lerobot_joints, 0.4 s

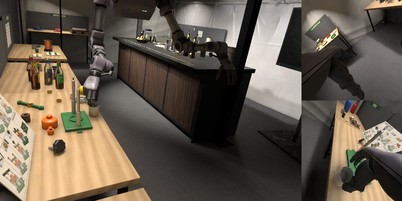R joints -4 7 83 -16 -49 40, 447 -369 87, 0 0 -100, 86 -51 0, 67, tips 15 6 125, 24 88 126, 5 88 125, -11 40 66, -27 38 60. L joints 21 21 79 22 -64 -4, 593 424 232, 0 0 -100, -100 0 0, 96, tips 15 12 123, 26 -105 124, 5 -106 125, -16 -106 122, -40 -102 103. Torso joints 664. Base. Camera 1578 -641 548, -82 46 -35, 45 89 11
{"right_j1.pos": -3.8, "right_j2.pos": 6.9, "right_j3.pos": 83.2, "right_j4.pos": -16.2, "right_j5.pos": -48.8, "right_j6.pos": 40.2, "right_grip.pos": 70, "right_thumb_x.pos": 15.1, "right_thumb_y.pos": 6.1, "right_thumb_z.pos": 124.6, "right_index_x.pos": 24.3, "right_index_y.pos": 88.5, "right_index_z.pos": 125.7, "right_middle_x.pos": 5.0, "right_middle_y.pos": 87.8, "right_middle_z.pos": 125.3, "right_ring_x.pos": -11.3, "right_ring_y.pos": 40.1, "right_ring_z.pos": 66.4, "right_little_x.pos": -27.0, "right_little_y.pos": 37.6, "right_little_z.pos": 59.8, "left_j1.pos": 21.2, "left_j2.pos": 20.9, "left_j3.pos": 79.2, "left_j4.pos": 22.5, "left_j5.pos": -64.1, "left_j6.pos": -4.3, "left_grip.pos": 100, "left_thumb_x.pos": 15.0, "left_thumb_y.pos": 12.0, "left_thumb_z.pos": 123.1, "left_index_x.pos": 25.9, "left_index_y.pos": -105.4, "left_index_z.pos": 124.4, "left_middle_x.pos": 5.0, "left_middle_y.pos": -106.2, "left_middle_z.pos": 125.3, "left_ring_x.pos": -16.1, "left_ring_y.pos": -106.3, "left_ring_z.pos": 121.7, "left_little_x.pos": -39.7, "left_little_y.pos": -102.0, "left_little_z.pos": 103.2, "t1.pos": 664.5, "forward.pos": 0.0, "left.pos": 0.0, "turn_left.pos": 0.0}

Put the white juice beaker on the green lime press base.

{"right_j1.pos": -3.6, "right_j2.pos": 6.9, "right_j3.pos": 81.8, "right_j4.pos": -16.4, "right_j5.pos": -47.6, "right_j6.pos": 40.6, "right_grip.pos": 70, "right_thumb_x.pos": 15.2, "right_thumb_y.pos": 5.8, "right_thumb_z.pos": 124.6, "right_index_x.pos": 24.2, "right_index_y.pos": 88.8, "right_index_z.pos": 125.6, "right_middle_x.pos": 5.0, "right_middle_y.pos": 87.6, "right_middle_z.pos": 125.3, "right_ring_x.pos": -11.3, "right_ring_y.pos": 40.6, "right_ring_z.pos": 66.1, "right_little_x.pos": -27.0, "right_little_y.pos": 37.6, "right_little_z.pos": 60.0, "left_j1.pos": 21.2, "left_j2.pos": 20.9, "left_j3.pos": 79.2, "left_j4.pos": 22.4, "left_j5.pos": -64.1, "left_j6.pos": -4.3, "left_grip.pos": 100, "left_thumb_x.pos": 15.0, "left_thumb_y.pos": 11.9, "left_thumb_z.pos": 123.1, "left_index_x.pos": 25.9, "left_index_y.pos": -105.4, "left_index_z.pos": 124.4, "left_middle_x.pos": 5.0, "left_middle_y.pos": -106.2, "left_middle_z.pos": 125.3, "left_ring_x.pos": -16.1, "left_ring_y.pos": -106.3, "left_ring_z.pos": 121.7, "left_little_x.pos": -39.7, "left_little_y.pos": -102.0, "left_little_z.pos": 103.2, "t1.pos": 664.4, "forward.pos": 0.0, "left.pos": -0.1, "turn_left.pos": 0.0}
